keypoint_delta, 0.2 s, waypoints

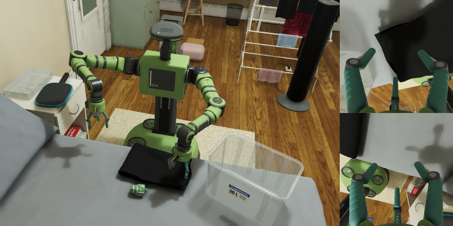R -317 1048 1310, 3 99 -14, -77 -7 -64, 89. L 126 1127 1085, 0 100 -1, -99 1 14, 99. Camera 1222, 4 58 81, 100 -6 0

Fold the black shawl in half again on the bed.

R500500500 L507510479498499479500501515
